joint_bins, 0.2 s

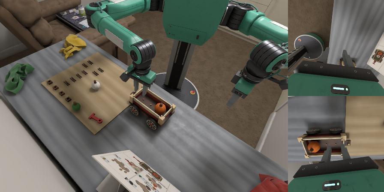R joints 93 26 -87 85 -88 94 -108, 652 -103 151, 0 1 -100, -23 -97 -1, 32. L joints 96 46 -80 93 96 -103 -63, 620 265 229, 1 -2 -100, 93 -37 1, 46. Torso joints 551. Camera 1125 46 724, -61 -17 -78, -34 94 6

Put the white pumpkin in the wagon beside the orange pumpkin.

126 150 130 142 127 129 119 75 128 128 128 128 128 128 128 106 129
